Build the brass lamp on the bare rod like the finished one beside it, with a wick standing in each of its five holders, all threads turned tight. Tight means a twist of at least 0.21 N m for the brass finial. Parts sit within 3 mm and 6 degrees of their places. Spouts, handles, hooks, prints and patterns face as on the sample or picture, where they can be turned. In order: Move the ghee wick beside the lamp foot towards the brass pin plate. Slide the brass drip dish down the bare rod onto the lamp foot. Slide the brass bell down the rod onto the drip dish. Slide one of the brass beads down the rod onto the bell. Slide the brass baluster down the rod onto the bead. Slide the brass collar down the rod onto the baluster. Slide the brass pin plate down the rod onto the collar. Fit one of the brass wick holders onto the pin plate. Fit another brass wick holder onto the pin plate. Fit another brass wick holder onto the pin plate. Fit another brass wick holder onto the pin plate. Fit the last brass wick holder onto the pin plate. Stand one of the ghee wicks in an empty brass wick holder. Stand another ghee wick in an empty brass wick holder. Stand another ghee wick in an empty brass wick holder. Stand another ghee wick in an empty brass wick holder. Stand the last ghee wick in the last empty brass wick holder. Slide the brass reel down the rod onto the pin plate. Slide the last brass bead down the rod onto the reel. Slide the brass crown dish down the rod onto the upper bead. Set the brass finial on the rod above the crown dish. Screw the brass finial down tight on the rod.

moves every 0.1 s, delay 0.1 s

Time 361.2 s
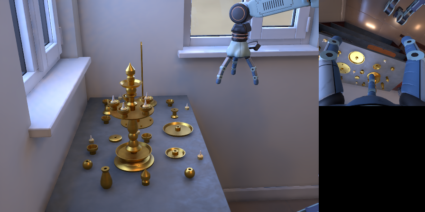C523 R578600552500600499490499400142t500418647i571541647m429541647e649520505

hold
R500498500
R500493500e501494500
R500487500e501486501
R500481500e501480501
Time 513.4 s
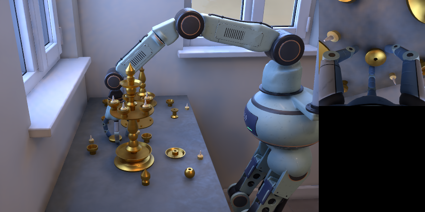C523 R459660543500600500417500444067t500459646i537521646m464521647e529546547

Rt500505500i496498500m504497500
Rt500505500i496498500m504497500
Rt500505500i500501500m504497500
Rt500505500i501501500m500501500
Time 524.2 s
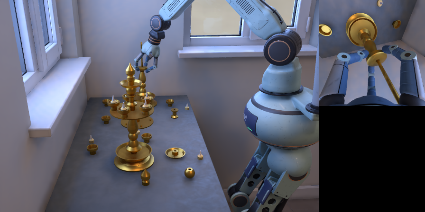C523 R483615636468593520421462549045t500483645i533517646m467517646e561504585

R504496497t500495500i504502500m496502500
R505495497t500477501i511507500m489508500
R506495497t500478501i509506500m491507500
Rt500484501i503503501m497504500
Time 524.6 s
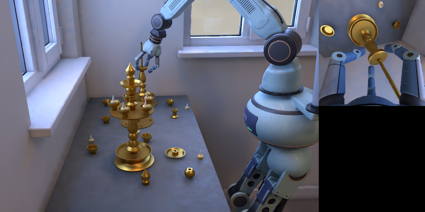C523 R485613635468593520421462549072t500463646i542523646m458523647e563502583

Ri497499500m504499500
R500500500i495498500m506497500
Rt500499500i496498500
R501499499
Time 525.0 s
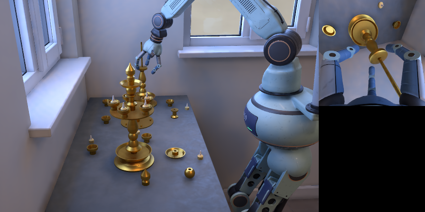C523 R486612635468593519421462549071t500458647i538522646m462522647e563502583

R505496494500499499500
R510493487500498498500t500506500i495498500m505497500
R511494477499497496500t500512500i490494500m510494500
R509499467499496495500t500512500i490494500m510494500
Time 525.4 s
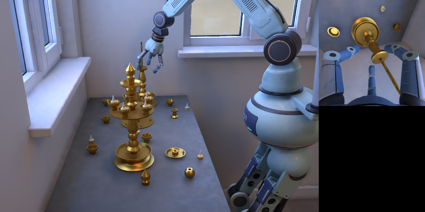C523 R489610629470594518419465547060t500463647i533519646m467519647e566498580

R503506460498495494500t500510500i490494500m510494500
R497513457497494493500i496498500m504498500
R492520457497493492500t500503500i496498500m504498500
R487524460497493491500t500503499i496498499m504498499
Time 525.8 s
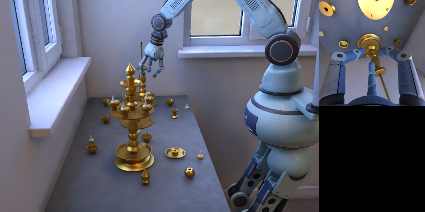C523 R489614613477596514413473541041t500473647i525514646m475514647e564498575

R484529462497493491500t500501500i498499500m502499500
R483532465496492491500
R484533469496492492500
R484535470496493493500
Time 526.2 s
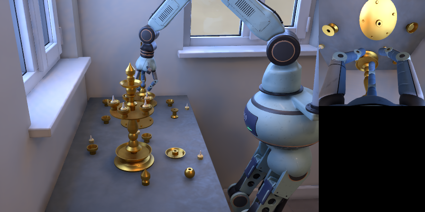C523 R483627597489599507406487532037t500474647i523513646m477513647e553506571

R485538472496494494500
R488537477497494495500
R492533484497495496500
R496527491498497497500
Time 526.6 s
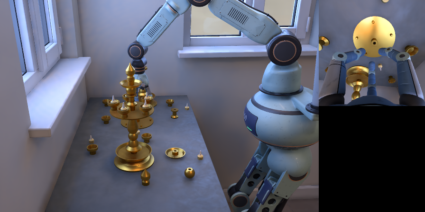C523 R477643585498600502403498523037t500474647i523513646m477513647e542520569

R498515497499499499500
R499505499
R500501500
hold
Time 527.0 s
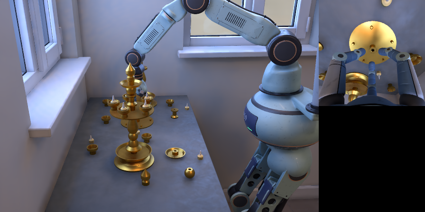C523 R477649584500600500402500521037t500474647i523513646m477513647e538527569

hold
R500500500
R500501500
R499507500
R499514499
R499517499
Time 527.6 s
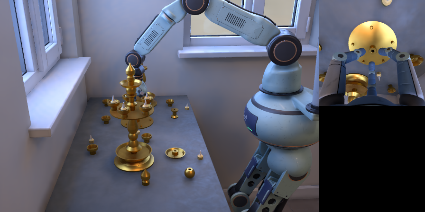C523 R476652584500600500402500522037t500474647i523513646m477513647e537529569

R499518499
R499515500
R500512500
R500506500
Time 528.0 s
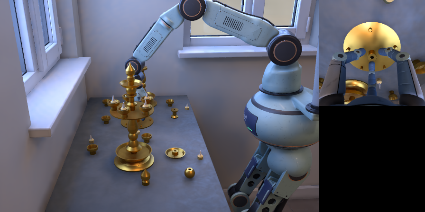C523 R476658583500600500402500522037t500474647i523513646m477513647e535533569

hold
hold
Rt500505500i496498500m504498500
hold
Rt500505500i496498500m504498500
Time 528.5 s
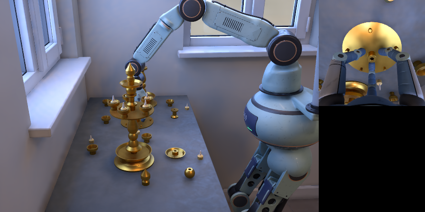C523 R476659583500600500402500522032t500477647i521512646m479512647e535534569

Rt500505500i496498500m504497500
Rt500505500i496498500m504497500
Rt500505500i496498500m504497500
Rt500501500i496497500m500500499
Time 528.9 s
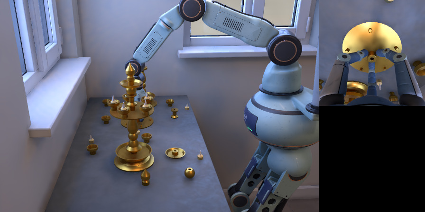C523 R476659583500600500402500522023t500482647i517510646m482510647e535534569

Ri496497500m500500499
Rt500506497i494496497m509495496
Rt500516492i483490489m521488489
Rt500523487i475485481m529484481
Rt500518490i479489486m523487486
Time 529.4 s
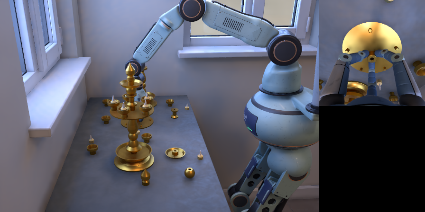C523 R476659583500600500402500521017t500485646i514508646m484509646e535534569

Rt500518491
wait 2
R500499500
R500496500
R501488502500501500500
R503477504500503500500t500520489i476487484m525484484
R509465510500505500500t500522487i474486481m528483480
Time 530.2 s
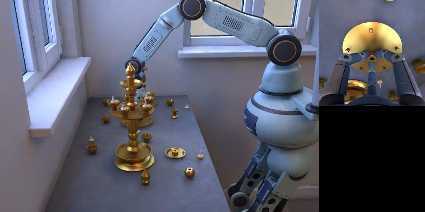C523 R477655584500600500403500523017t500485646i514508646m484509646e536531570

R515456515500507500500t500524485i471484478m531482477
R520454519500508500500
R522454523500509500500t500524486
R524457525500510500500t500523486
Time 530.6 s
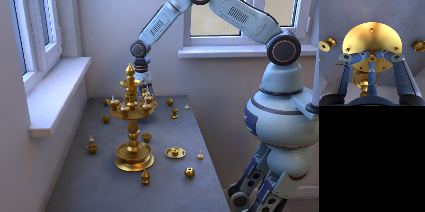C523 R483638591500600500406500533017t500485646i514509646m484509646e543519571

R525458527500511499500
R525460526500511499500
R525460527500511500500
R525461527500511500500
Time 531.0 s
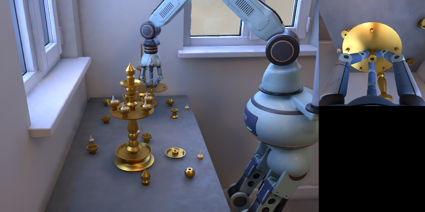C523 R494621602499600500412500548017t500485646i514509646m484509646e555506575

R525460527500511499500
R525459528500512499500
R524460529501512499500
R522461530501511499500
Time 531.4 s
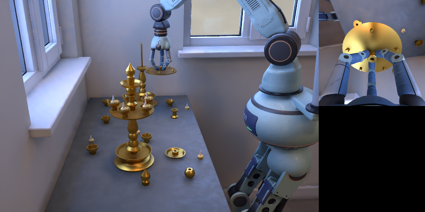C523 R506602616500600500423500564017t500485646i514509646m484509646e569495577

R519459531500510500500
R515458532500510500500
R509459532500510499500
R497461532500509499500
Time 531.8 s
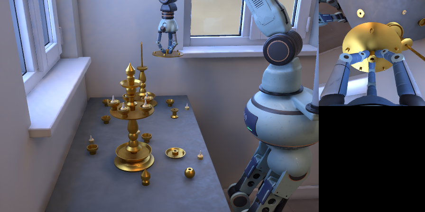C523 R513587628500600500433500574017t500485646i514509646m484509646e575491579

R485466529501507500500
R477476522501506500500
R477488512500504500500
R484495504500502500500
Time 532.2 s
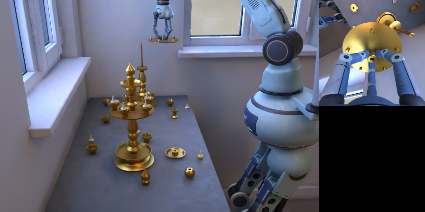C523 R506575639500600500441501580017t500485646i514509646m484509646e573495584

R493497501
hold
hold
hold
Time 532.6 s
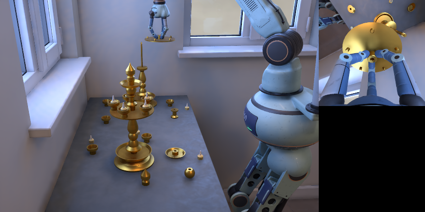C523 R503575640500600500442501581017t500485646i514509646m484509646e569498586

R500499499
hold
hold
R492497499501500500500
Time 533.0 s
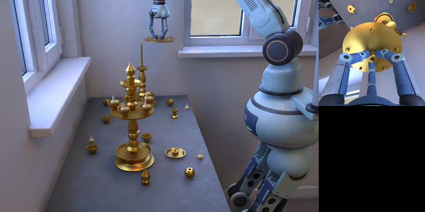C523 R503575640500600500441500581017t500485646i514509646m484509646e569498586

R483497498501499500500
R478498496501498500500
R476499496501498500500
R475499496501498500500
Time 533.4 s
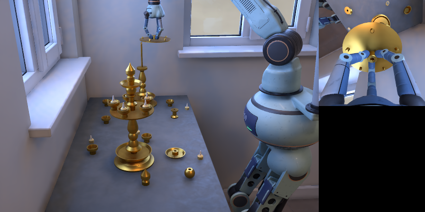C523 R494575639500600501440500580017t500485646i514509646m484509646e564503587

R476498496502497500500
R476498496
R476498496501498500500
R482501498501498500500
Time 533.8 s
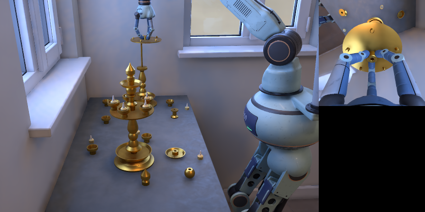C523 R483575637501600503437498578017t500485646i514509646m484509646e556512589

R489502498t499523487m532483477
R495501499
hold
hold
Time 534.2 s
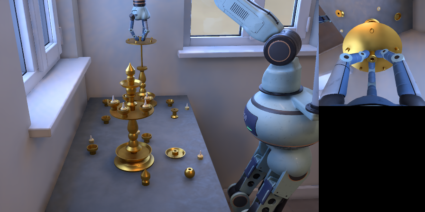C523 R480576637501600503436498577017t500485646i514509646m484509646e554515589

hold
R501499500
R501501500
R500502500
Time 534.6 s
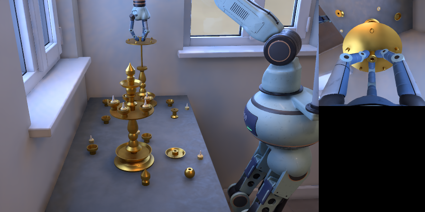C523 R480577637501600503436498577017t500485646i514509646m484509646e554515589

R500502500
R501503499
R501503499
R500502499
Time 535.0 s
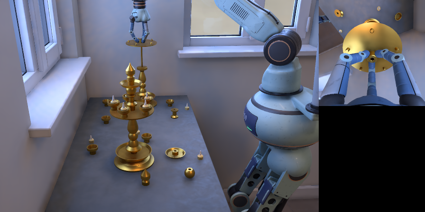C523 R480579637501600503436498577017t500486646i514509646m484509646e554515589

R500502499
R500501499
hold
Rt499522487m532483477
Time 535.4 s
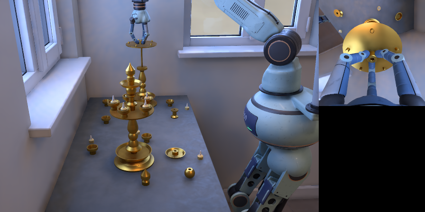C523 R480580637501600503436498577017t500486646i514509646m484509646e554515589

hold
R501499499t499520489i473485480m530484480
R501504500t499517491i476487484m526486484
R501509500501500501500t499515492i479488486m524488486
R501510500504499503500t499513493i481489487m522489487
R502507499507499506500t499512494i482490489m521490488
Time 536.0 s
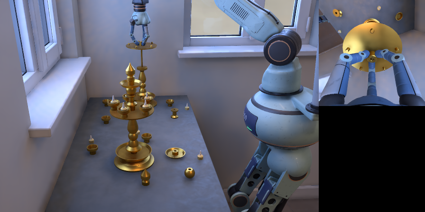C523 R480583637500600504436497577017t500485646i514509646m483509647e554514589

R503507497509500509500t499512495i483491490m520491489
R503510497510500510500t499511495i484491491m519491490
R503514497510500510500t499510496i484490490
R502518498510500509500t499506498m518488490
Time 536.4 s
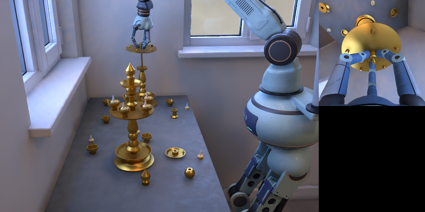C523 R481586636486597518438477575018t500488644i514511647m484512647e562502582

R501519498510500509500t499504499
R502514497510499509500
R502514497509499507500t499504499i483490489m519489489
R501518498506500505500t499502501i483490490
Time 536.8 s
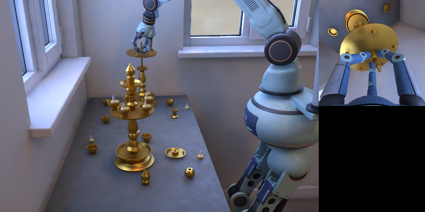C523 R481591636473591532442458570017t500491643i515512647m483513648e566497577

R500529499t500504499i486488491m518486489
R499529500501500501500t500507497i485494493m518488490
R500523499t500508495i486497494m519492490
R500517499
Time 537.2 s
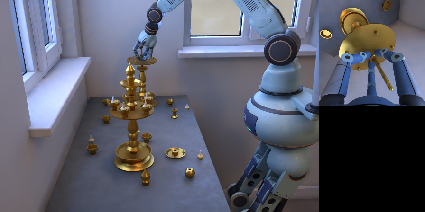C523 R481603636471589536443454568016t500489645i515507646m481509648e563500578

R500512500
R500508500
R501503500
hold
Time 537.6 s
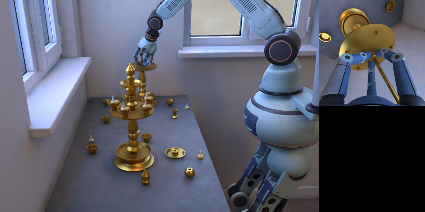C523 R481608636471589536443454568016t500490644i515508646m481510648e561502579

hold
Rm520493490
R500499500500499500500
R500499500500494500500
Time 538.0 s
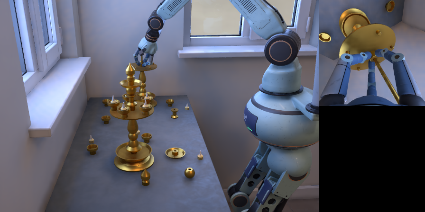C523 R481608636470589536443454568016t500490643i515508646m481510648e561502579

R501500501500488500500
R501499501500486500500
R500501502500488500500t500505497i489497495m515495493
R500501501500493500500t500502499i496499498m505498498
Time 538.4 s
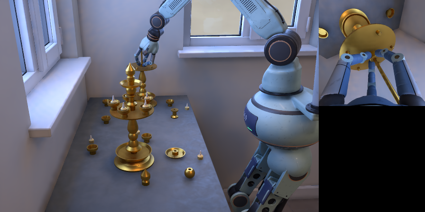C523 R481608636465589530433454558016t500490643i515508646m481510648e563501580

R500499500t500499500i501501500m499501500
R500497500500499500500t500497500i503502500m498501500
R501495499t500495500i504502500m496502500
R502493499t500490502i505503500m497503499
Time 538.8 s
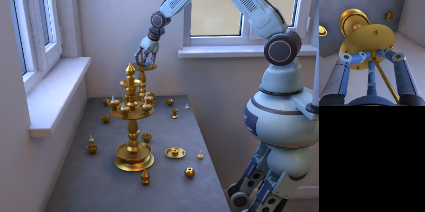C523 R481607636464589528430454555021t500488643i517509646m478511648e563501581

R502492498t500490503m500501499
Ri502502500
Rt500496501m502499499
hold
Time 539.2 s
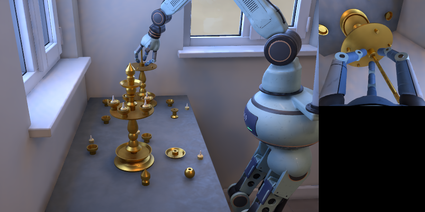C523 R482605635464589528430454555033t500477646i521512646m478513647e565499580

hold
R502491496
R505483489t500493500i506503500m495503500
R506481480t500490500i508505500m492505500
R505484470
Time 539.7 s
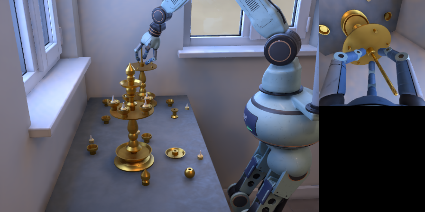C523 R483600632464589528430454555039t500472646i524514646m476514646e569495576

R500490460
R495496452499499499500
R489503451498498498500
R483508451497497497500
